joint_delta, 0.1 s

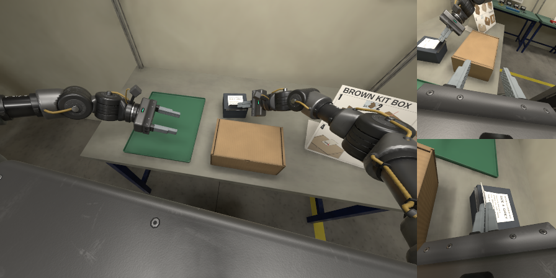R joints 67 14 -91 51 -26 21 10, 691 -3 104, 25 78 -57, 79 18 59, 0. L joints 63 72 -92 120 -13 22 56, 426 210 239, 17 -92 -34, -98 -19 0, 61. Torso joints 879. Base. Head 14 59. Camera 116 16 699, 51 12 -85, 24 -97 0

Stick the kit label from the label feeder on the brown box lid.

R500500500500500500500499 B500500500 E499500
